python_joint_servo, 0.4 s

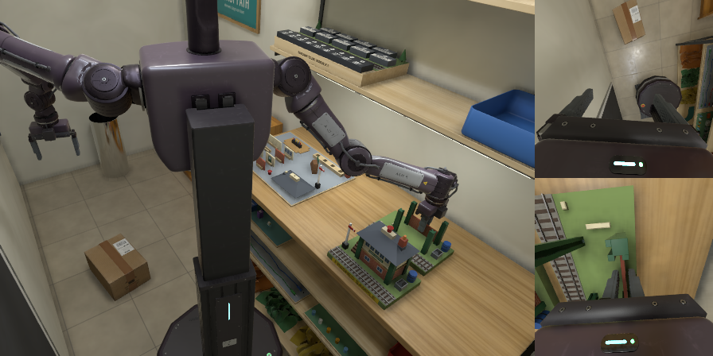R joints -25 34 109 39 -50 -72 -76, -89 -726 53, 1 0 -100, 32 -95 1, 17. L joints -49 121 13 95 -48 17 118, 436 461 208, 0 0 -100, 0 -100 0, 110. Torso joints 896. Base. Camera -814 142 941, 76 -28 -59, -31 -95 5
right.servo_j([-0.432, 0.587, 1.904, 0.680, -0.873, -1.249, -1.329])
right.gripper.move(0.017)
left.servo_j([-0.853, 2.116, 0.220, 1.658, -0.840, 0.292, 2.067])
left.gripper.move(0.110)
torso.move(0.896)
base.move(0.000, 0.000, 0.000)

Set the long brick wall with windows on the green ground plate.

right.servo_j([-0.418, 0.580, 1.943, 0.733, -0.928, -1.308, -1.292])
right.gripper.move(0.020)
